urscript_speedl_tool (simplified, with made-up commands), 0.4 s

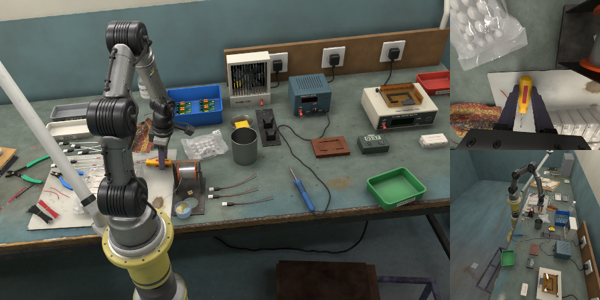R -270 923 942, -17 99 2, -12 0 -99, 24. Camera 942, -5 68 73, 100 7 0

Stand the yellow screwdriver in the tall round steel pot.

speedl(in_tool([-0.011, -0.009, -0.108, 0.00, 0.05, 0.01]), a=5)
rq_move(255)
